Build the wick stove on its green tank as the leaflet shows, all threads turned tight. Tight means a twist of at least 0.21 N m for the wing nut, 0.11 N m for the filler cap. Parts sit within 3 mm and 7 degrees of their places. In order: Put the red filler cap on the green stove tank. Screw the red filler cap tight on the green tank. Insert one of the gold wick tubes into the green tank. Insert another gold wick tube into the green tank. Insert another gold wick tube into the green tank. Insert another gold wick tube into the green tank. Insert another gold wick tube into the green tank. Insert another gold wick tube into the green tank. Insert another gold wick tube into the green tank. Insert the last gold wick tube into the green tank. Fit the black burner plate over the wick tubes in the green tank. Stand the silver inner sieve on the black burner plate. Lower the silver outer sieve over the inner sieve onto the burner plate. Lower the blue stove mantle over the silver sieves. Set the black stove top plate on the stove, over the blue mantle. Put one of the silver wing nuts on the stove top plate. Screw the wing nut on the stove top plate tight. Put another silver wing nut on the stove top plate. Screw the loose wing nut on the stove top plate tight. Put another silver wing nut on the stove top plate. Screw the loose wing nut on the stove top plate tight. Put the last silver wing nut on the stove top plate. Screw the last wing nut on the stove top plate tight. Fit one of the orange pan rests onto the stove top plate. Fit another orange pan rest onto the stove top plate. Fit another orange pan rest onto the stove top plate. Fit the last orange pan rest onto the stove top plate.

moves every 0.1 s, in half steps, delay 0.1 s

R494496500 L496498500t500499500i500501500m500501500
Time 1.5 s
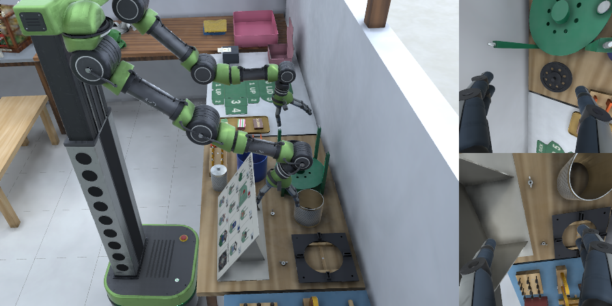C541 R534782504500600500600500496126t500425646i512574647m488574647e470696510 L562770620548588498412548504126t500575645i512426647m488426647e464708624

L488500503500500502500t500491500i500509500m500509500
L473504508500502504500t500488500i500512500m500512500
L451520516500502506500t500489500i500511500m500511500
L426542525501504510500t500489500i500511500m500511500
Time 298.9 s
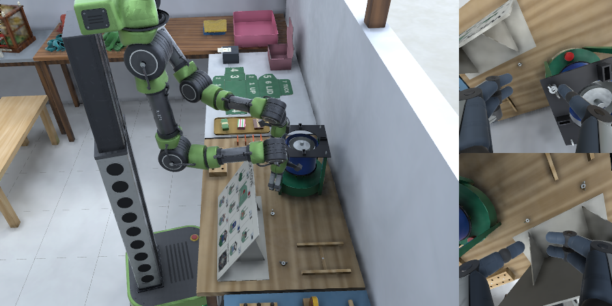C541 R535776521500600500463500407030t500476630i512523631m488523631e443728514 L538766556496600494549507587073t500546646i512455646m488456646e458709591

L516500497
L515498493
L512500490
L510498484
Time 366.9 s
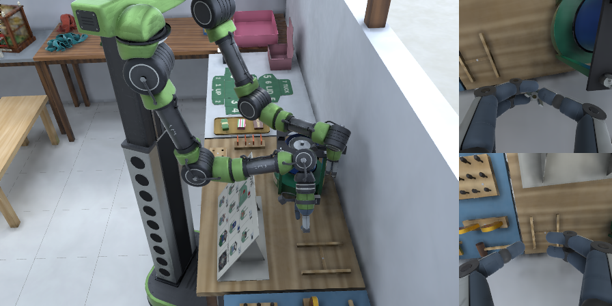C541 R550768465500600500499500600030t500476629i512523631m488523631e465725492 L590772540500600501529499596004t500512628i512495629m488486631e514718573

L520432617502514499500
L513440621500510500500
L504448627500506500500
L498458629500504500500
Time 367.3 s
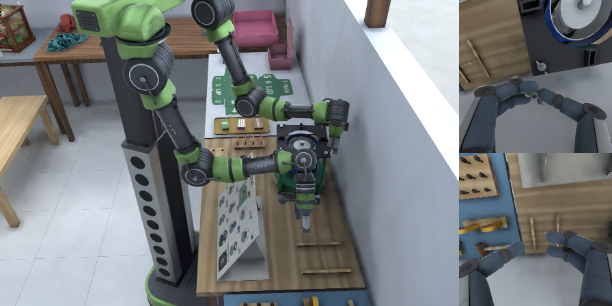C541 R550768465500600500499500600030t500476629i512523631m488523631e465725492 L593761561500600501536499593004t500512628i512495629m488486631e510721582

L491470633
L489478633
L485494634
L484508628502498501500
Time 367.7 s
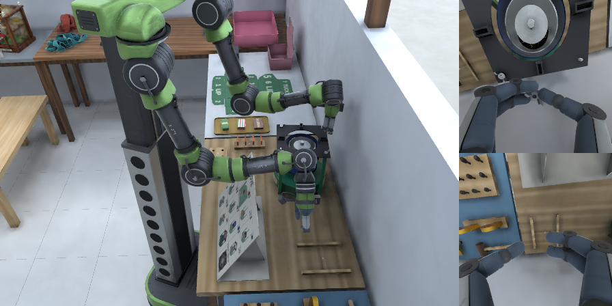C541 R550768465500600500499500600030t500476629i512523631m488523631e465725492 L592757581500600501537499593004t500512628i512495629m488486631e506724588

L483532610501496502500
L485546585
L488552551
L493546522
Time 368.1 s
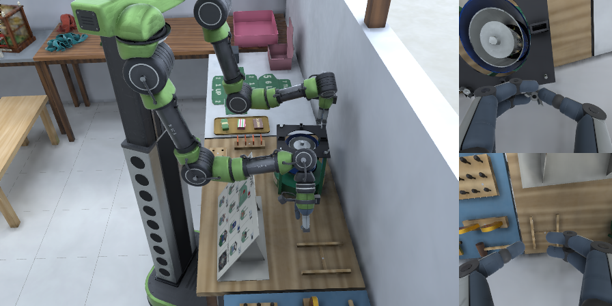C541 R550768466500600500499500600030t500476629i512523631m488523631e465725492 L589762599499600500536500593004t500512628i512495629m488486631e501726594

L497530505
L498512501
hold
hold
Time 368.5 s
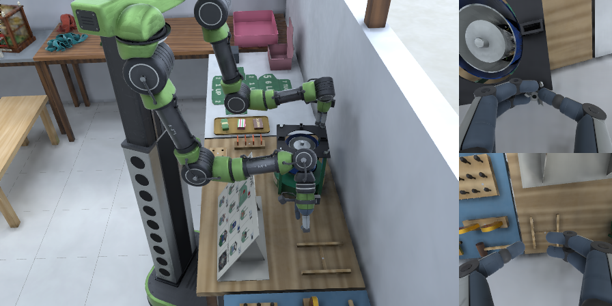C541 R550768465500600500499500600030t500476629i512523631m488523631e465725492 L589767601499600501535499594004t500512628i512495629m488486631e499726595

hold
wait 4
L499504511499500498500
L499512521499498498500
L497520521
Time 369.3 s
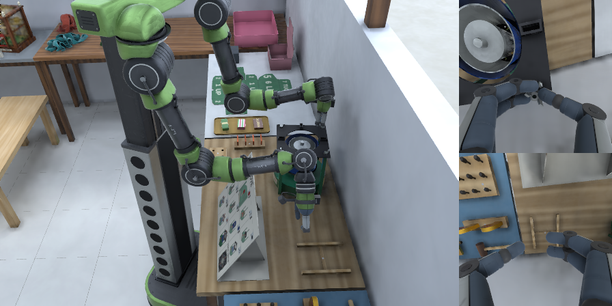C541 R550768465500600500499500600030t500476629i512523631m488523631e465725492 L589768602500600501535499594004t500512628i512495629m488486631e498726595

L497526513
L497526505
L498524501
L498514499
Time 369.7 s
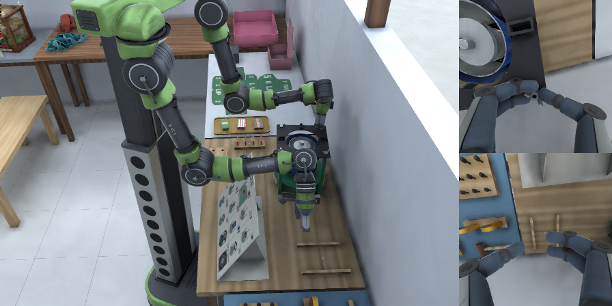C541 R550768466500600500499500600030t500476629i512523631m488523631e465725492 L589773604500600501535499594004t500512628i512495629m488486631e497726596

L498506499
hold
hold
hold
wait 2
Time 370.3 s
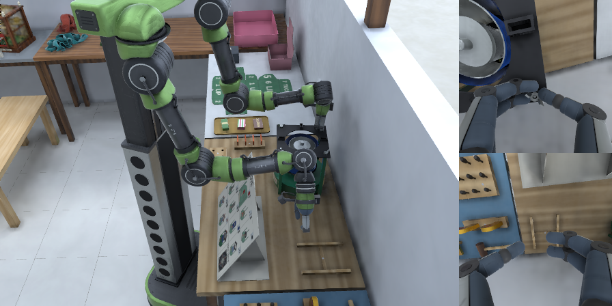C541 R550768465500600500499500600030t500476629i512523631m488523631e465725492 L589773604500600501535499594005t500513629i512495629m488486631e497726596

L498500501t500499500m500503499
Lt500499500m500501500
L498498501t500502500i500498500m500498500
Lt500503500i500497500m500497500
Lt500504500i500495500m500496500
L498496499t500509500i500487501m500492500
L498478499t500511500i500483501m500490500
L496460499500502500500t500502500i500492501m500499499
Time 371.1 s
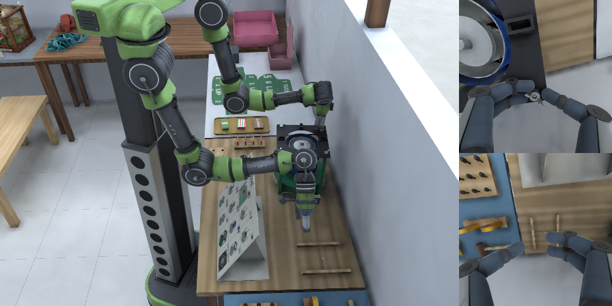C541 R550768465500600500499500600030t500476629i512523631m488523631e465725492 L589773604500600501535499594018t500519629i512487629m488480631e497726596

L491458496498512501500t500507501i500489501m500494500
L483466492496524501500t500513506i500484506m500487505
L476474488495534503500t500522516i500476517m500478516
L471476485493542504500t500516514i500481515
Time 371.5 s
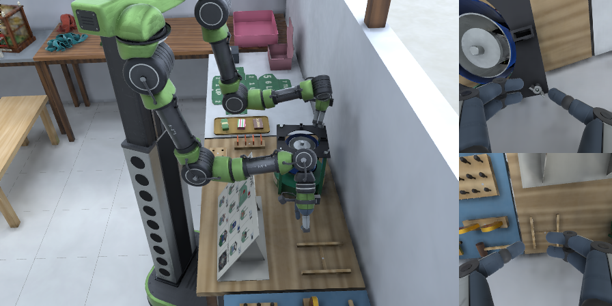C541 R550768465500600500499500600030t500476629i512523631m488523631e465725492 L587766603499600499545501589051t500534636i512467637m488466637e495727596

L471478483493542504500t500509509
L473480484493538504500t500504503
L479484489495530503500
L483488492497522503500
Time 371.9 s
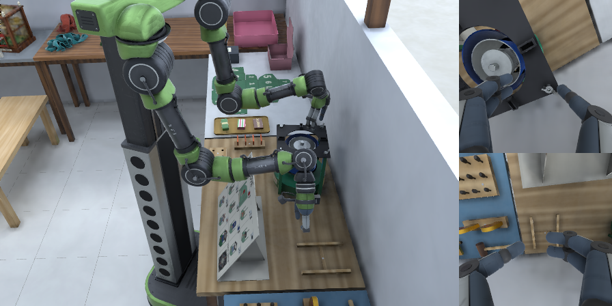C541 R550768465500600500499500600030t500476629i512523631m488523631e465725492 L583763600496600495565506576072t500545645i512456646m488455646e490728597

L491492496498512501500
L495496497
L496498499500502500500
hold
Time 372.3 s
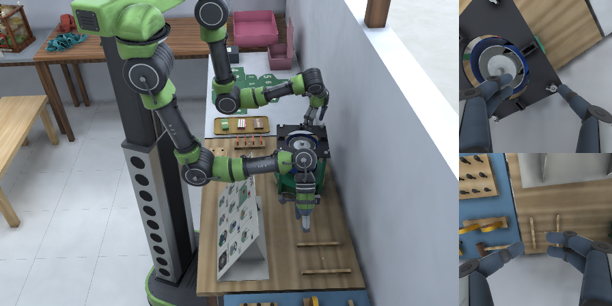C541 R550768465500600500499500600030t500476629i512523631m488523631e465725492 L582762600495600495569507572072t500545645i512456646m488456646e489728597

hold
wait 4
L498508499
L495518497
L495524497
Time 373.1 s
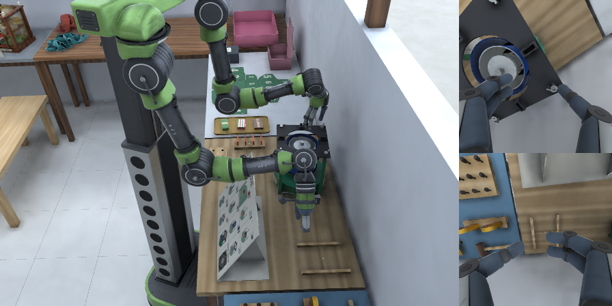C541 R550768465500600500499500600030t500476629i512523631m488523631e465725492 L582763599495600495569507572072t500545645i512456646m488456646e489728597

L498520499
L504512501
L511504501
L516500500
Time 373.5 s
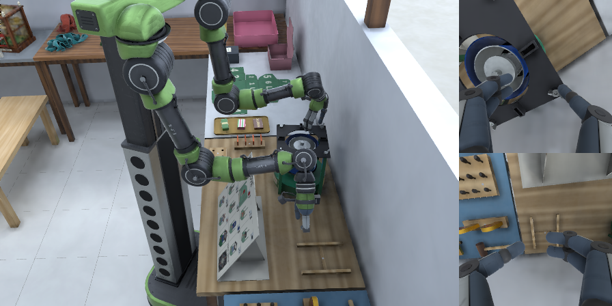C541 R550768465500600500499500600030t500476629i512523631m488523631e465725492 L582767599495600495569507572072t500545645i512456646m488456646e489728597

L518498497
L516498492
L515498488
L512498482
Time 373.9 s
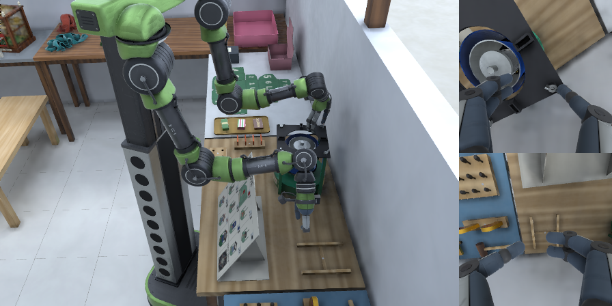C541 R550768466500600500499500600030t500476629i512523631m488523631e465725492 L585767598495600495569507572072t500545645i512456646m488456646e492727596

L509498479
L505500478
L500498475
L494498477
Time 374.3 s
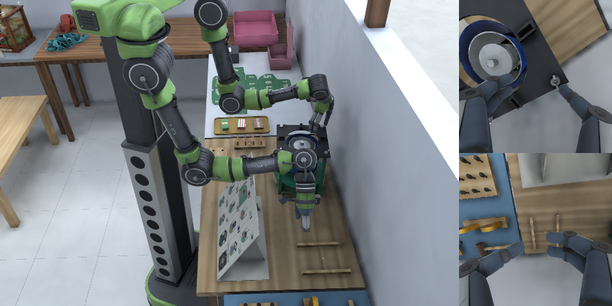C541 R550768466500600500499500600030t500476629i512523631m488523631e465725492 L587767595495600495569507572074t500547645i512456646m488456646e493727596

L490498478
L487498481t500498501
L483498482t500497501
L480500487
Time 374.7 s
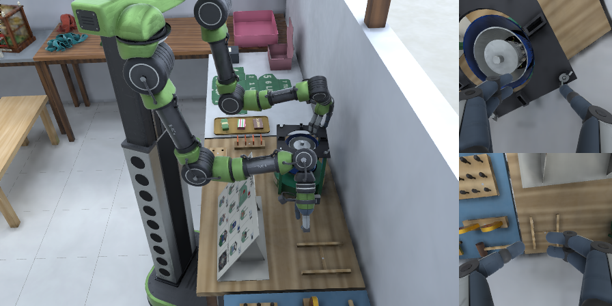C541 R550768466500600500499500600030t500476629i512523631m488523631e465725492 L586767592495600495569507572075t500548646i512456646m488456646e493727595

L477500491t500495500
L477500498
L478498502
L479498506t500496500
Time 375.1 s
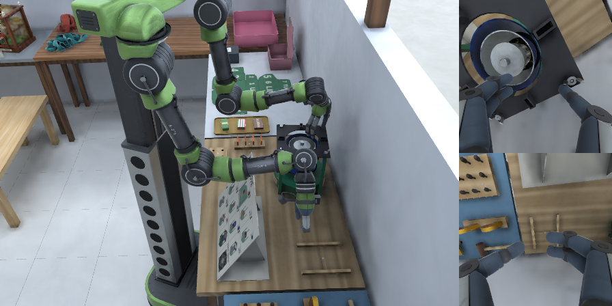C541 R550768465500600500499500600030t500476629i512523631m488523631e465725492 L582767591495600495569507572073t500546646i512456646m488456646e489728596

L480498509
L481498513500498500500
L484500517
L487500520
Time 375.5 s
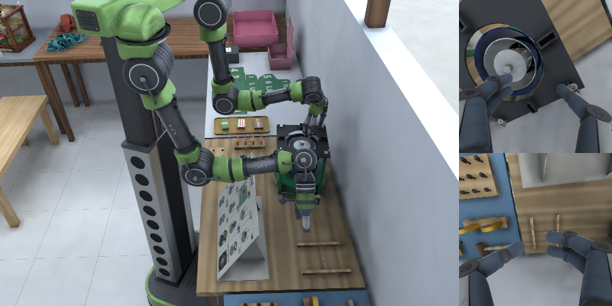C541 R550768465500600500499500600030t500476629i512523631m488523631e465725492 L579767592495600495569507572070t500543646i512456646m488456646e486728596

L491500521t500501500
L495500522
L501500520t500503499
L506500521t500504499
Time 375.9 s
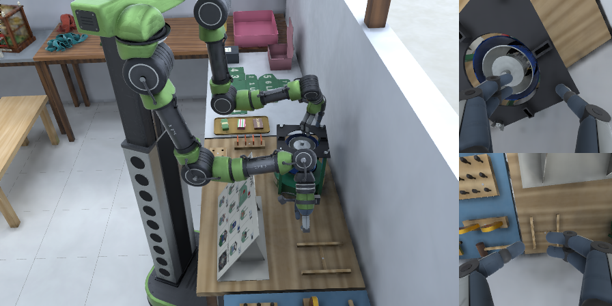C541 R550768465500600500499500600030t500476629i512523631m488523631e465725492 L579767596495600495569507572069t500542646i512456646m488456646e485728597

L509498518
L513498517t500505500
L516498512t500506500
L517500510
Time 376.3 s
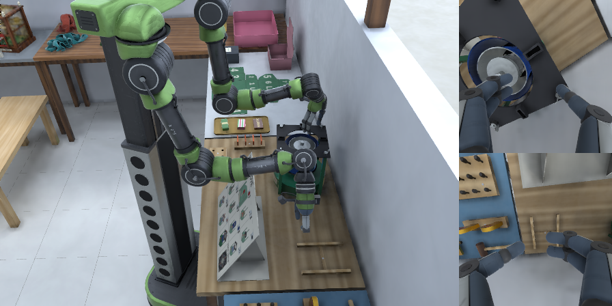C541 R550768465500600500499500600030t500476629i512523631m488523631e465725492 L581767599495600495569507572070t500543645i512456646m488456646e487728597

L520498505t500506500
L521498501t500505500
L521498494
L518500489
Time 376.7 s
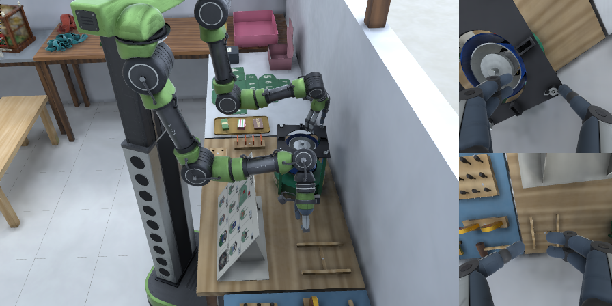C541 R550768466500600500499500600030t500476629i512523631m488523631e465725492 L584767599495600495568507573075t500548645i512456646m488456646e490727597

L515498486t500502501
L510498481t500500501
L505498480
L500500477t500496500
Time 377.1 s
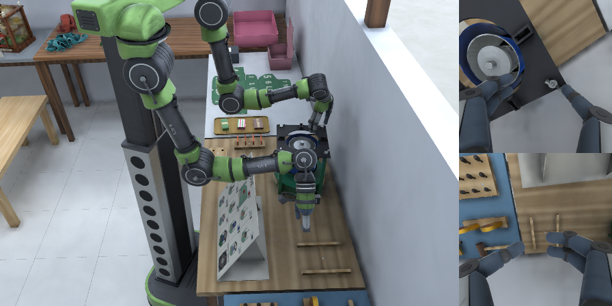C541 R550768466500600500499500600030t500476629i512523631m488523631e465725492 L587767597495600495568507573079t500552646i512456646m488456646e493727596

L496498476t500494500
L492498475t500493500
L486498479t500492500
L483498482
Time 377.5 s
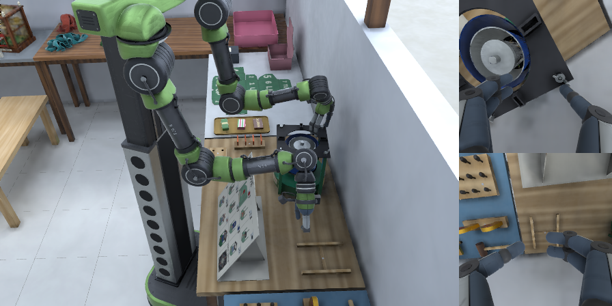C541 R550768465500600500499500600030t500476629i512523631m488523631e465725492 L586767593495600495569507572073t500546646i512456646m488456646e493727596

L482498486t500499500
L481500490t500501500
L480500495
L479500497
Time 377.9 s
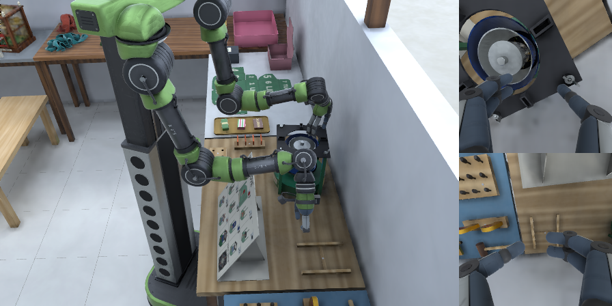C541 R550768465500600500499500600030t500476629i512523631m488523631e465725492 L584767591495600495568507573072t500545646i512456646m488456646e491727595

L480498501
L481498505
L480498511
L483500515
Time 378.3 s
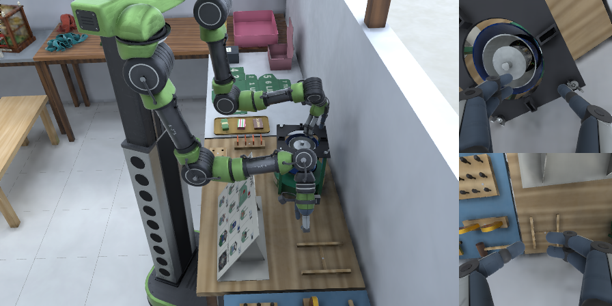C541 R550768465500600500499500600030t500476629i512523631m488523631e465725492 L581767591495600495568507573072t500545646i512456646m488456646e488728596

L486500516
L489500520
L491500523
L496500524
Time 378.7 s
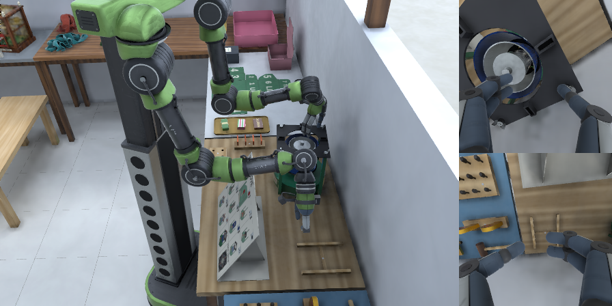C541 R550768465500600500499500600030t500476629i512523631m488523631e465725492 L579767594495600495569507572072t500544646i512456646m488456646e486728597

L500500523t500502500
L506500521
L509500520t500503500
L515500517t500504500
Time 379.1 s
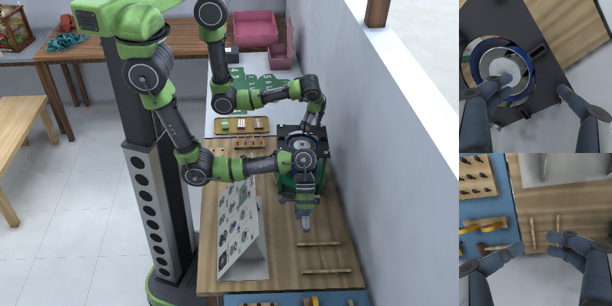C541 R550768465500600500499500600030t500476629i512523631m488523631e465725492 L579767598495600495569507572071t500544646i512456646m488456646e486728597

L516500512
L518498508
L519498503t500505499
L520498499
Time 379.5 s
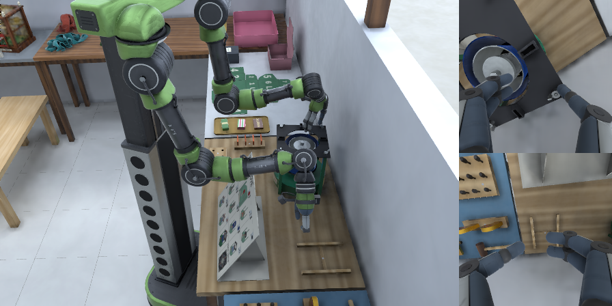C541 R550768465500600500499500600030t500476629i512523631m488523631e465725492 L582767599495600495568507573072t500545646i512456646m488456646e488728597

L517500495t500504500
L511498495
L505498495
Lt500499500
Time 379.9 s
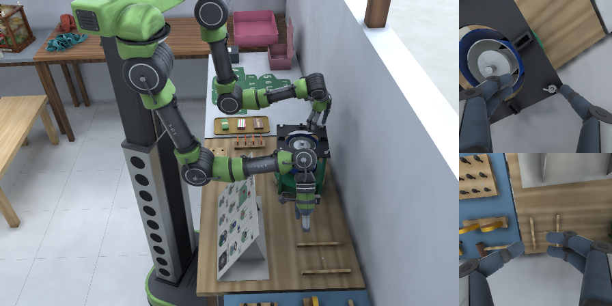C541 R550768466500600500499500600030t500476629i512523631m488523631e465725492 L585767599495600495568507573077t500550645i512456646m488456646e491727597

Lt500498500
L498498499t500497500
Lt500496500
hold
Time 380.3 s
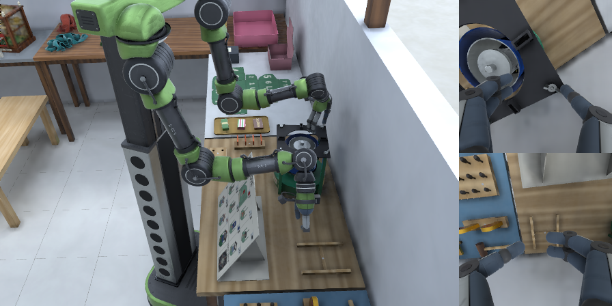C541 R550768466500600500499500600030t500476629i512523631m488523631e465725492 L585767599495600495568507573076t500549645i512456646m488456646e491727597

Lt500495500
Lt500495500
Lt500494500
hold
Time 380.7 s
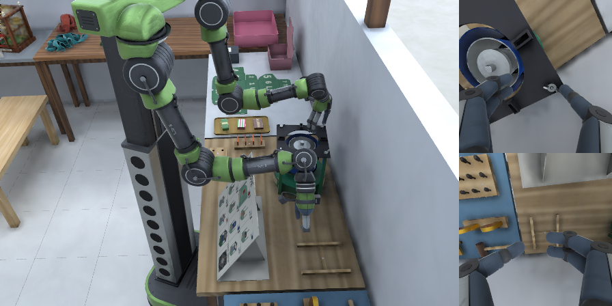C541 R550768466500600500499500600030t500476629i512523631m488523631e465725492 L585767599495600495568507573075t500548645i512456646m488456646e491727596

Lt500494500
hold
L500498494t500494500
L505498488
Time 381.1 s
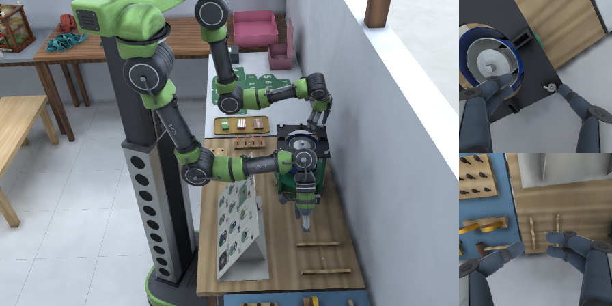C541 R550768466500600500499500600030t500476629i512523631m488523631e465725492 L586767599495600495568507573072t500545645i512456646m488456646e492727596

L506498484
L505498480
L501498479
L498498478
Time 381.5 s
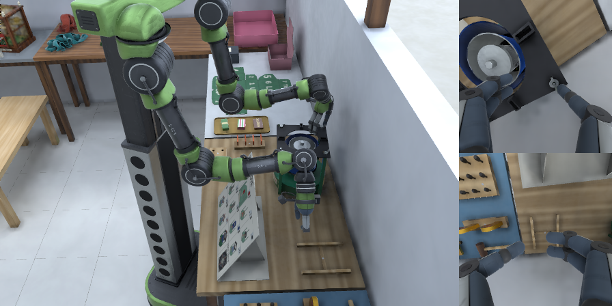C541 R550768466500600500499500600030t500476629i512523631m488523631e465725492 L587767596495600495568507573071t500544645i512456646m488456646e493727596

L496498476t500498500
L492498477
L487498481t500499500
L483498484
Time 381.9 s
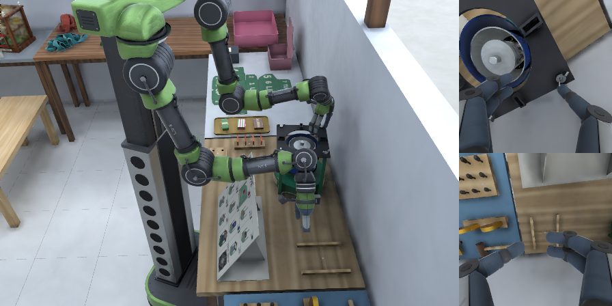C541 R550768466500600500499500600030t500476629i512523631m488523631e465725492 L586767593495600495568507573072t500545645i512456646m488456646e493727596

L482498486
L481500490
L478500495
L477500498t500498501
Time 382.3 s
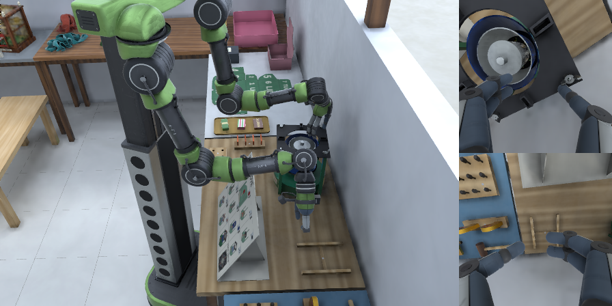C541 R550768465500600500499500600030t500476629i512523631m488523631e465725492 L584767591495600495569507572073t500545645i512456646m488456646e491727596

L478498504
L481498505
L485498506
Lt500499500
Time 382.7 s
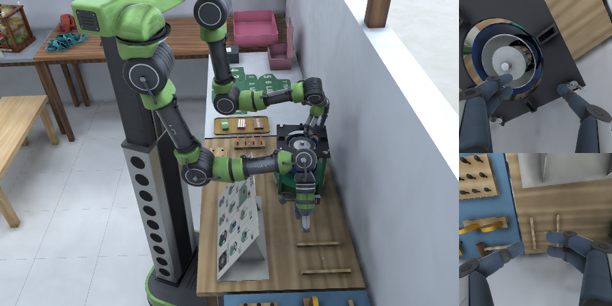C541 R550768465500600500499500600030t500476629i512523631m488523631e465725492 L581767591495600495569507572072t500545646i512456646m488456646e488728596

hold
Lt500500499
hold
Lt500501499
hold
